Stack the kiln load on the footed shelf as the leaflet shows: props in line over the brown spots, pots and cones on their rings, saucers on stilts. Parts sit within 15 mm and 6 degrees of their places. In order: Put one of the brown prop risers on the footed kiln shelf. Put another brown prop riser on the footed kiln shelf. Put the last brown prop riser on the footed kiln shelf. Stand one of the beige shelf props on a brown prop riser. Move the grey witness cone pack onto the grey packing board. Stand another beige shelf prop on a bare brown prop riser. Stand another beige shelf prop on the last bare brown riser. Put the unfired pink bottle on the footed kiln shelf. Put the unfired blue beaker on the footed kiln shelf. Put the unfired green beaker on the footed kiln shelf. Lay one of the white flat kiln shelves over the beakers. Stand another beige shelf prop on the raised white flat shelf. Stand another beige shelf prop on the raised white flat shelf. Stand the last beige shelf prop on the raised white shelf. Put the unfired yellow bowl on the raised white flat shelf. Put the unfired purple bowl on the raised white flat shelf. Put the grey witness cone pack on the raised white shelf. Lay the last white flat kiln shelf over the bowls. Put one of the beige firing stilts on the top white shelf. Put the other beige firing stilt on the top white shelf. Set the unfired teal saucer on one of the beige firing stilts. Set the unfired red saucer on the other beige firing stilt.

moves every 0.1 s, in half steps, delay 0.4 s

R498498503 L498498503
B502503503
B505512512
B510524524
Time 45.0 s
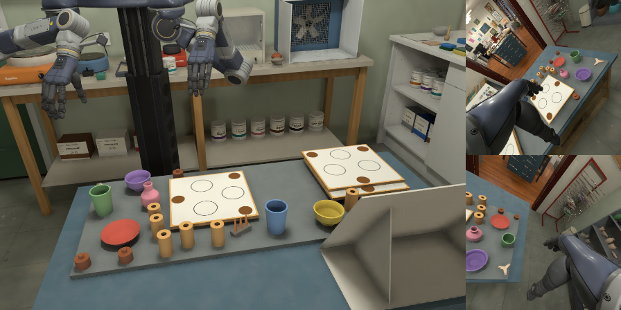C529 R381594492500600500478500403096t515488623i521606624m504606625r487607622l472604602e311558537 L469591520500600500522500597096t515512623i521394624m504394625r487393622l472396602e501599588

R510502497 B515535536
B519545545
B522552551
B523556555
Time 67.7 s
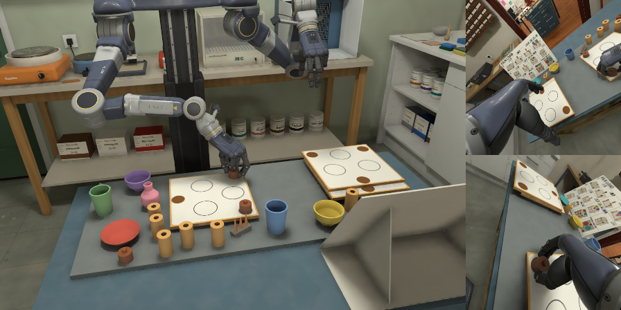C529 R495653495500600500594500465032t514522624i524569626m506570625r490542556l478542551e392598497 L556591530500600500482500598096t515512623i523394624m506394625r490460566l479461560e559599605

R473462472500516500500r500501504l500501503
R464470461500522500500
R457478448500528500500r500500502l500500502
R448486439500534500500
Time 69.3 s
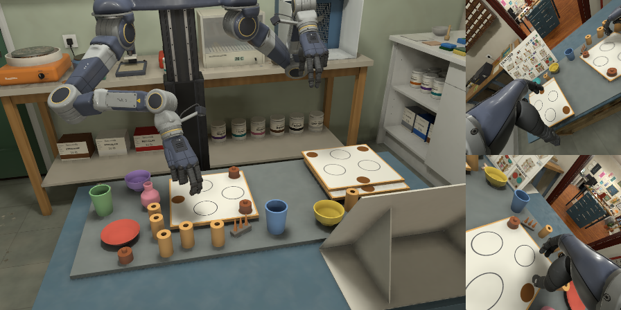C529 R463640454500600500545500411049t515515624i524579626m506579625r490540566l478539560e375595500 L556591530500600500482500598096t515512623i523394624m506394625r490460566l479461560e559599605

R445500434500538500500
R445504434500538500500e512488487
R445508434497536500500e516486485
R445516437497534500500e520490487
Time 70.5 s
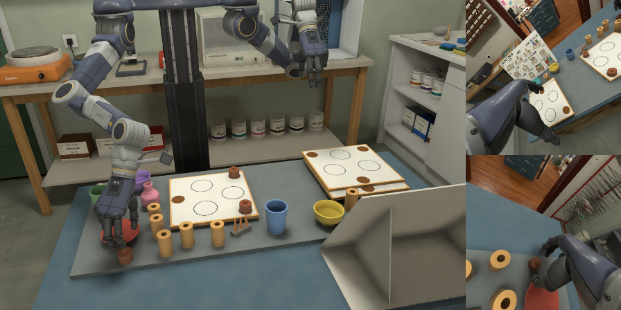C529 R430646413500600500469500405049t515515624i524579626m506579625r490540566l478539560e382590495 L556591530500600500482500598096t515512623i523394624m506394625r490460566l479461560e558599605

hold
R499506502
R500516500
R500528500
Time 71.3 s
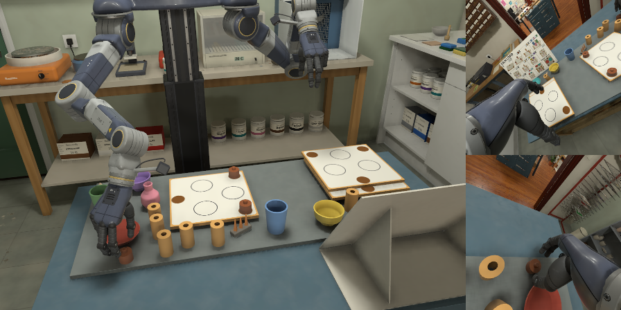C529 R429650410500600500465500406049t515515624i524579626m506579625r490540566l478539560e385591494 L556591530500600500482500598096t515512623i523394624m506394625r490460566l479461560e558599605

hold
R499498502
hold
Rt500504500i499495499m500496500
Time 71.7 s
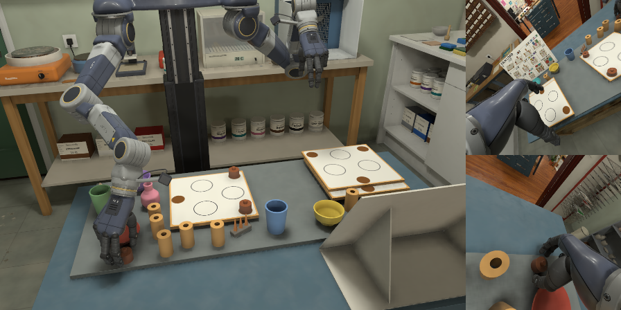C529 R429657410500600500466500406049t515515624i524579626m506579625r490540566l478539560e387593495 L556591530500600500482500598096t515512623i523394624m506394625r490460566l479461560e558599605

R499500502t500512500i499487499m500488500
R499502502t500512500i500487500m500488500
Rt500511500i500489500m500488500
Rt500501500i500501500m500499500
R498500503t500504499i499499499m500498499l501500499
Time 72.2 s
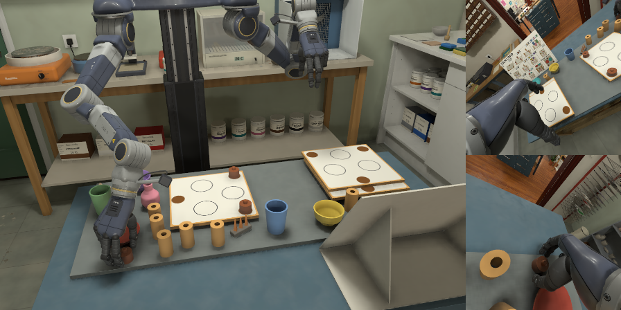C529 R429657410500600500465500406044t515517624i524576625m506576625r490540566l478539560e387593495 L556591530500600500482500598096t515512623i523394624m506394625r490460566l479461560e558599605

Rt501509497i499497498m500496497r500500497l501500497
Rt501512497i499494498m500494497
Rr500500497l501500497
R499492502t501512497i500494499m499493498r500500497l501500497
R501484506498498499500
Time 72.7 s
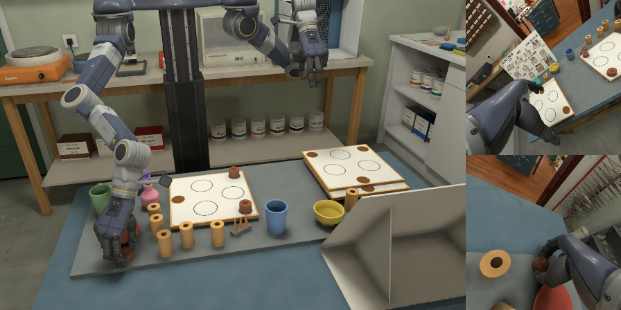C529 R429657410500600500465500406029t515524625i524568625m506568626r490540566l479539560e387594495 L556591530500600500482500598096t515512623i523394624m506394625r490460566l479461560e558599605

R504472515498496499500r500500497l500500498e481492498
R508462529500496500500i499494499r500500497l500500498
R516448542500494500500
R522440554500490500500
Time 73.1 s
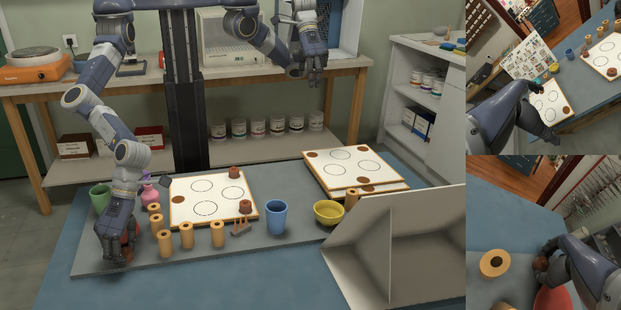C529 R429657410500600500465500406027t515525624i523567625m506568625r490540562l479539556e387594495 L556591530500600500482500598096t515512623i523394624m506394625r490460566l479461560e558599605

R529442569500486500500r499501498l500501499
R535450581502484501500e476500509
R539464589502484501500e481502508
R542478591502484501500t500512497r500501499l500501499e488512513
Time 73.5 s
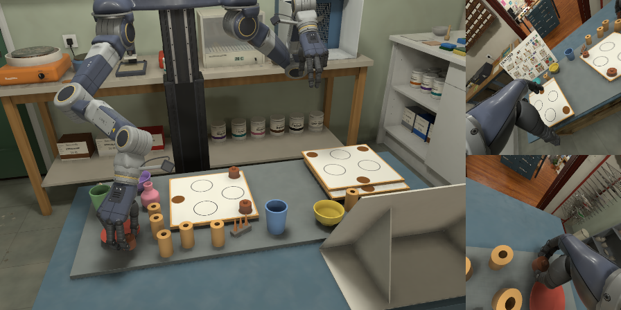C529 R431649416500600499469499405027t515525624i524567625m506568625r491540559l479539553e381593496 L556591530500600500482500598096t515512623i523394624m506394625r490460566l479461560e558599605

R542498594503482500500e492520517
R542516594501482498500e497524518
R540532590500484500500r500502499l500501499e502528521
R536540582502486501500e504528521
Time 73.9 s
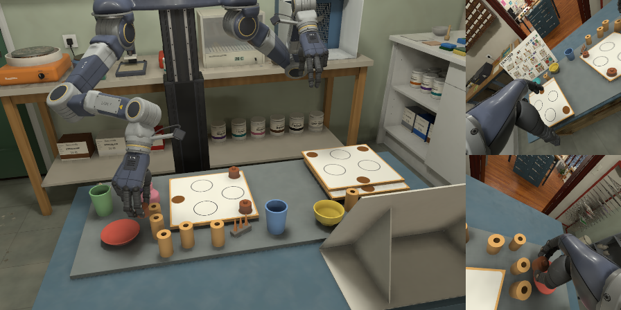C529 R439638432500600499480499402027t515525624i524567625m506567625r490541557l479540552e375593499 L556591530500600500482500598096t515512623i523394624m506394625r490460566l479461560e559599605

R528540566503488500500
R520536550500490500500
R513526532500494500500
R506518519
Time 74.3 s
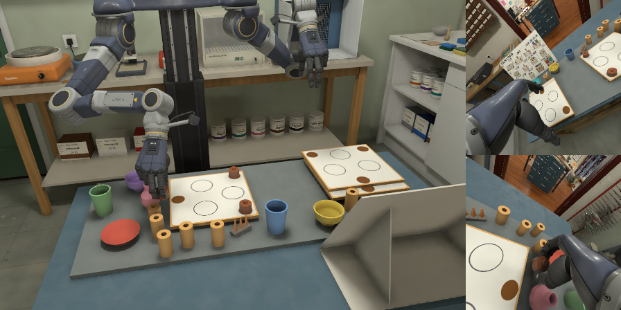C529 R448641452500600499492499400027t515525624i524567625m506568625r490542556l478541551e374599503 L556591530500600500482500598096t515512623i523394624m506394625r490460566l479461560e559599605

R501508508501498498500
R499502504
hold
hold
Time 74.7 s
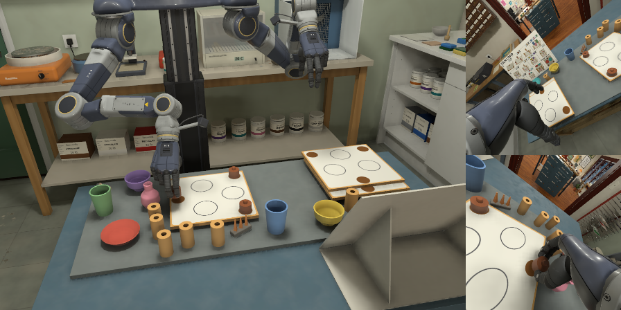C529 R453649464500600499499499400027t515525624i524567625m506568625r490543556l478542550e375604507 L556591530500600500482500598096t515512623i523394624m506394625r490460566l479461560e558599605

R500502500
R500504500
R498510499499500502500
R497514500
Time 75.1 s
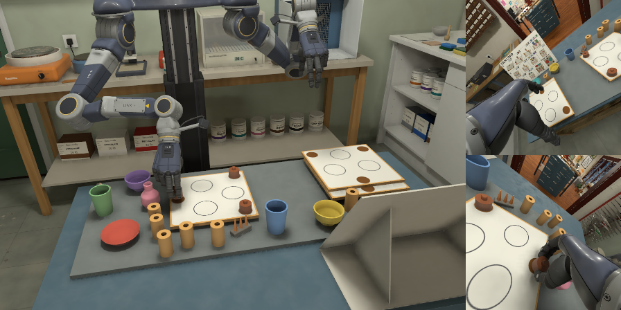C529 R453650465500600500500500400027t515525624i524567625m506568625r490543556l478542550e375604508 L556591530500600500482500598096t515512623i523394624m506394625r490460566l479461560e558599605

R499512502
R499506502
R499502502
hold
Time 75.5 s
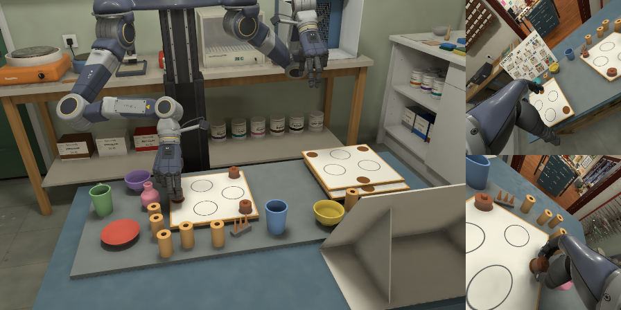C529 R454651464500600500500500400027t515525624i524567625m506568625r490543556l478542550e376605508 L556591530500600500482500598096t515512623i523394624m506394625r490460566l479461560e558599605

hold
Rt500506499i499497499m500497499 Lt500492501i501511501m500508500e504494505
R497498500t501500500i500500501m500499500 L497496500t500488501i501515501m500512500
Rt500499500i500502500m500502500 L494496498500502500500t500488501i500513500m500512500e507484510
Rt500498500i500503500m500503500 L490498493500506500500t500488500i500511500m500512500e507482510
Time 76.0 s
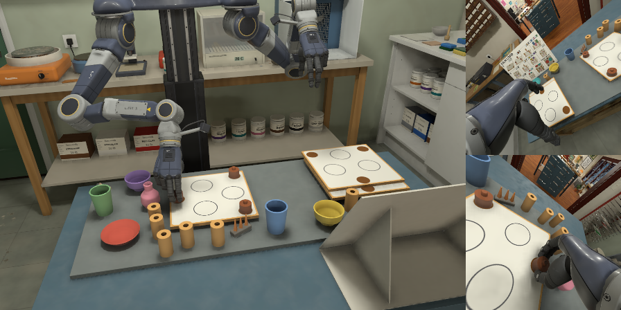C529 R454653464500600499500499400027t515525624i524567625m506567625r490543556l478542550e376605508 L556591530500600500482500598096t515512623i523394624m506394625r490460566l479461560e558599605

R499494502t500497500i500504500m500504500 L485498486500512500500t500487500i500512500m500512500
R499486502t500492500i500509500m500508500r500499502l500499501e500490490 L477498478500516500500t500488500i500505500m500512500
R497474498i500509500m500508500r500497503l501498505 L468500469500520500500t500495500i500505500m500505500
R496466492r500498506l500499504 L465500464500526500500t500496500i500503500m500505500
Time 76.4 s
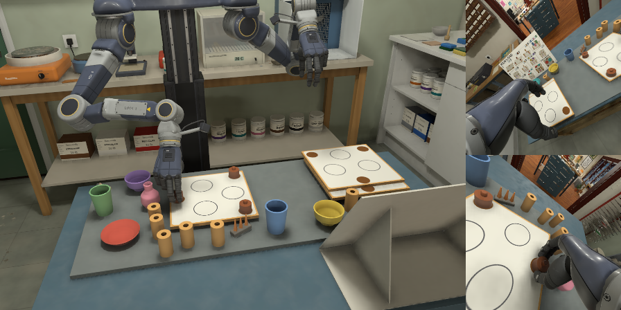C529 R454653464500600500500500400030t515523624i524568626m506569625r490543556l478542550e376605508 L555590530500600500484500599077t515500624i524410625m506406625r490460566l479461560e559597606

R494458478r500499504l501498504 L463500460498528499500t500499500i500502500m500501500
R489450464l501499504 L464500461497526500500t500490499i499505500m500506499r500499498l500499498
R486452452m501500500r500500502l501499504 L470498467499522502500t500498500i500502500m500502500r500499499l500500499
R485458446r500500502e498468476 L474498475500518500500t500491499i500505499m500505499r500499498l500500499
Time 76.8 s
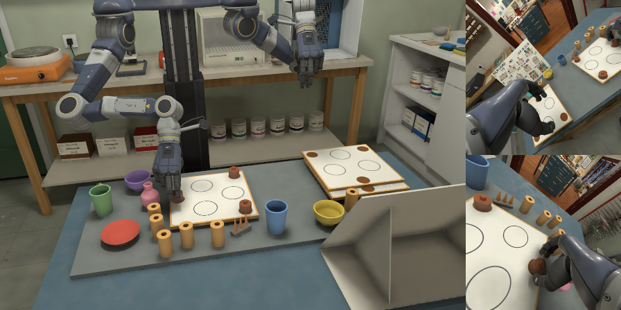C529 R453649464500600499500499400046t515516624i524577626m506577625r490541558l478540553e376604507 L550591524500600501497499600054t515488624i524419625m506418625r490460566l479461560e563594603

R485466446r500500502e498468479 L482500484500514500500t500503500i500498500m501498500r500500501l500500501
R486474452r500500502l500500501 L487498490498508499500
R490486467r500500502 L492498497
R493492482r500500502
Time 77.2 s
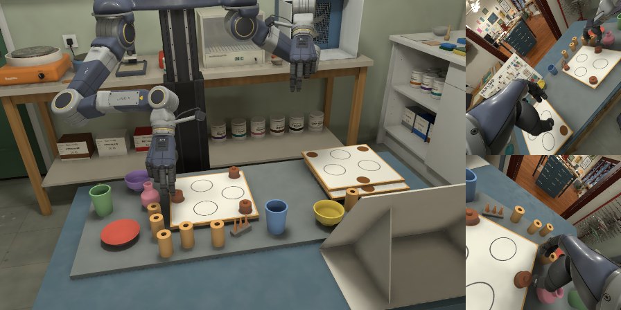C529 R451639455500600500500500400049t515515624i524579626m506579625r490540563l479539558e376599503 L543591515499600501516499599044t515482624i523423625m506423625r490460565l478461559e567592595

hold
R498498499
hold
hold
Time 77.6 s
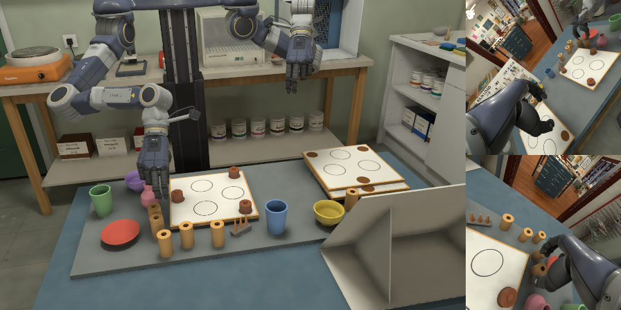C529 R449635446500600500500500400049t515515624i524579626m507579625r490540565l479539559e375594500 L541591513500600500521500598048t515484624i523421625m507421625r490460566l478461559e568591592

hold
hold
L498498503
hold
L498498503
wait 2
B500504500
B500515500
B501530500
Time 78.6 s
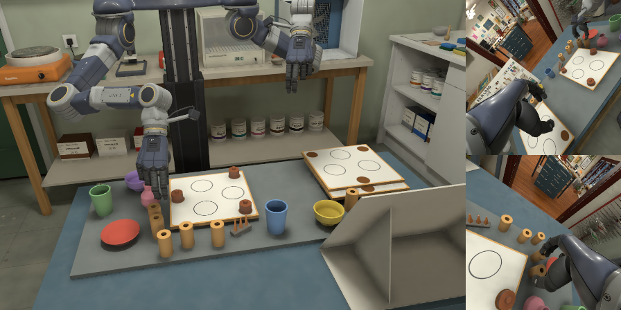C529 R449635445500600499500499400049t515515624i524579626m507579625r490540566l479539559e375594499 L541591513500600500521500598048t515485624i523421625m507421625r490460566l478461559e568591592

L509502504 B501542499
L515504504500500503500 B501548499
L509502504 B501547500
B501541500
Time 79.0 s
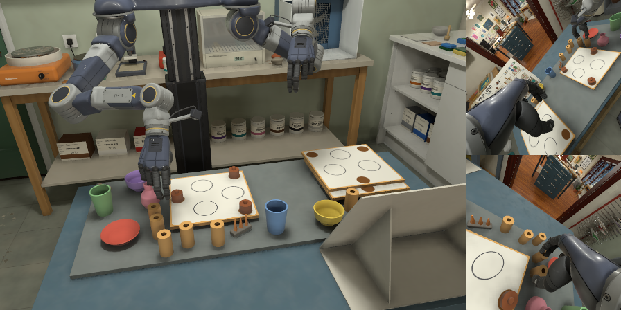C529 R452635445500600500500500400049t515515624i524579626m507579625r490540566l479539559e378594500 L544590514501600500521499598048t515485624i523421625m507421625r490460566l478461559e571591592

R489500502 B501529499
B501513499
hold
hold
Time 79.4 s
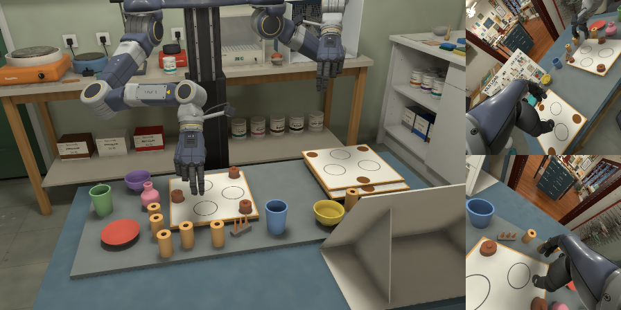C529 R475634449499600499500499400049t515515624i524579626m507579625r490540566l479539559e397594503 L567591517499600501521500598048t515485624i523421625m507421625r490460566l478461559e590591595

hold
hold
hold
L503500502
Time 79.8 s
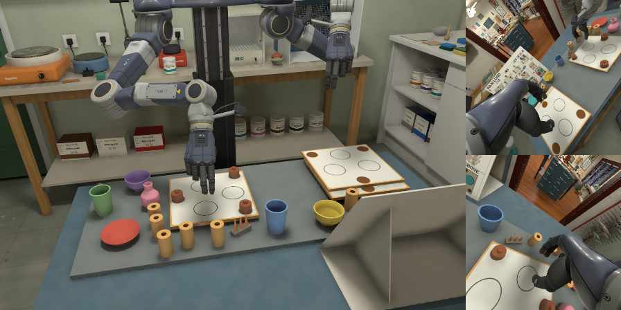C529 R478635449500600499500499400049t515515624i524579626m507579625r490540566l479539559e404594505 L570591517500600501521499598048t515485624i523421625m507421625r490460566l478461559e598590595

hold
hold
hold
hold
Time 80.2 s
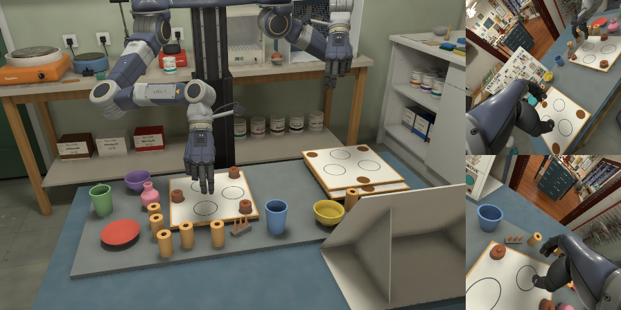C529 R478635449500600499500499400049t515515624i524579626m507579625r490540566l479539559e404594504 L571591518500600501521500598048t515485624i523421625m507421625r490460566l478461559e598591596

hold
hold
hold
hold
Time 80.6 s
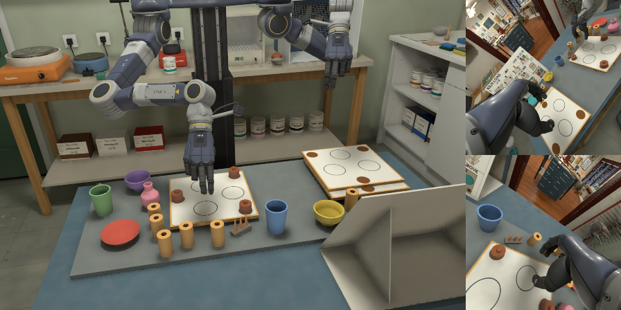C529 R478635449500600499500499400049t515515624i524579626m507579625r490540566l479539559e404594504 L570591517500600501521499598048t515485624i523421625m507421625r490460566l478461559e598591596

R500502493500496500500
R504504481500492500500
R506508465500486500500
R510512450500480500500
R512516434500476500500
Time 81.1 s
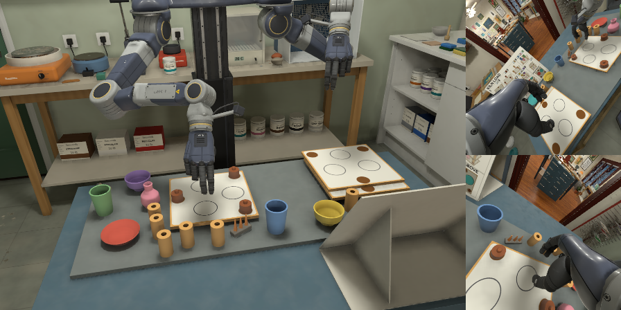C529 R478635449500600499500499400049t515515624i524579626m507579625r490540566l479539559e404594504 L571591517500600501521499598048t515485624i523421625m507421625r490460566l478461559e598591596

R515516426500472497500e521478478
R514516431500472497500e523478480
R511512441498478499500e526482482
R508508459498484499500
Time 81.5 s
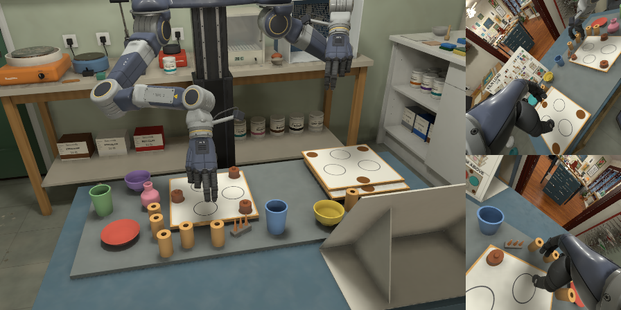C529 R480637442499600500510500401049t515515624i524579626m507579625r490540566l479539559e406592503 L571591517500600501521500598048t515485624i523421625m507421625r490460566l478461559e598591596

R504504475498490499500
R500500490
R498498499498498499500
hold
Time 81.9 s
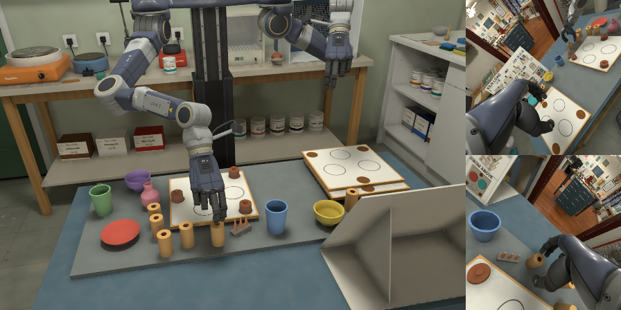C529 R484641427500600501529501404049t515515624i524579626m507579625r490540566l479539559e412588498 L570591517500600501521499598048t515485624i523421625m507421625r490460566l478461559e598591596

hold
R499506502
R499516502
R499528502
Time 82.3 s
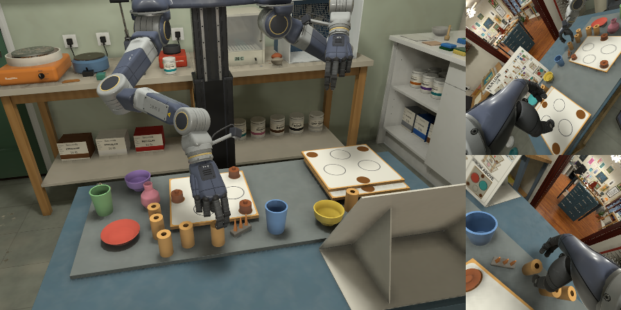C529 R484641423500600500534500406049t515515624i524579626m507579625r490540566l479539559e413587497 L571591517500600501521499598048t515485624i523421625m507421625r490460566l478461559e598591596

R499536502
R499532502
R498522503
R498510503
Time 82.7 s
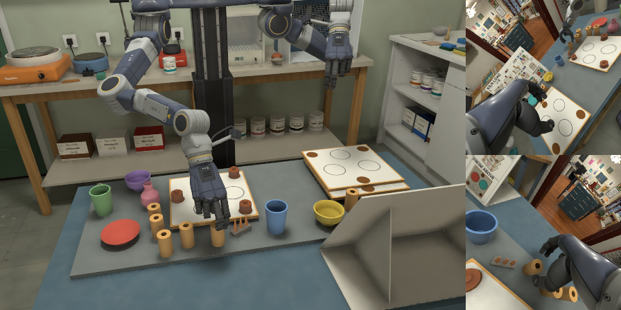C529 R484643423500600500534500406049t515515624i524579626m507579625r490540566l479539559e414588498 L571591517500600501521499598048t515485624i523421625m507421625r490460566l478461559e598591596

hold
hold
hold
R499500502t500504500i500496500m500496500
